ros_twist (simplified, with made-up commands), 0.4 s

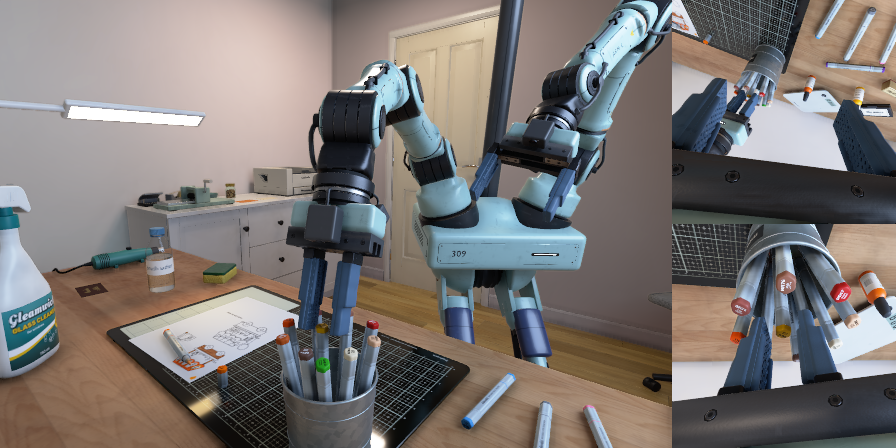R 565 -407 837, 33 -12 -93, 35 94 0, 26. L 377 -147 943, 40 -52 -75, 60 77 -21, 94. Camera 929 -377 1008, -98 -5 -18, -5 100 0

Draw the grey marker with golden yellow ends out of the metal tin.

right_twist: {linear: {x: 0.002, y: -0.002, z: -0.007}, angular: {x: 0.00, y: 0.00, z: 0.00}}
right_gripper: {position: 0.026}
left_twist: {linear: {x: 0.000, y: 0.000, z: 0.000}, angular: {x: 0.00, y: 0.00, z: 0.00}}
left_gripper: {position: 0.094}
